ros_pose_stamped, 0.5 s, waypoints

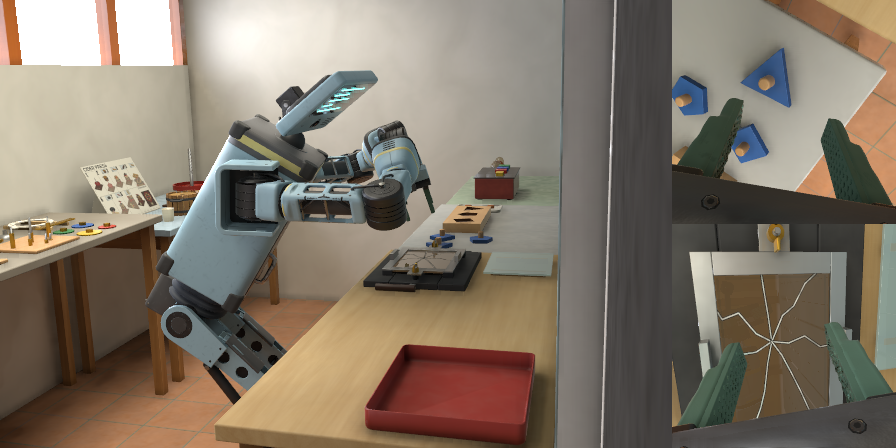R 483 -27 157, 30 18 -94, 95 -3 30, 60. L 479 263 153, 33 1 -95, -95 0 -33, 60. Base. Camera 431 -2078 533, -9 98 -19, 100 8 -4
right_pose: {position: {x: 0.4833, y: -0.0274, z: 0.1565}, orientation: {x: 0.696, y: 0.696, z: 0.172, w: 0.042}}
right_gripper: {position: 0.0595}
left_pose: {position: {x: 0.4793, y: 0.2629, z: 0.1525}, orientation: {x: -0.698, y: 0.697, z: -0.113, w: 0.121}}
left_gripper: {position: 0.0595}
base: {forward: 0.0000, left: 0.0000, turn_left: 0.000}

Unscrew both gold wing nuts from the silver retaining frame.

right_pose: {position: {x: 0.4831, y: -0.0273, z: 0.1567}, orientation: {x: 0.697, y: 0.695, z: 0.173, w: 0.041}}
left_pose: {position: {x: 0.4793, y: 0.2631, z: 0.1524}, orientation: {x: -0.699, y: 0.696, z: -0.113, w: 0.120}}
base: {forward: 0.0018, left: -0.0198, turn_left: -0.057}
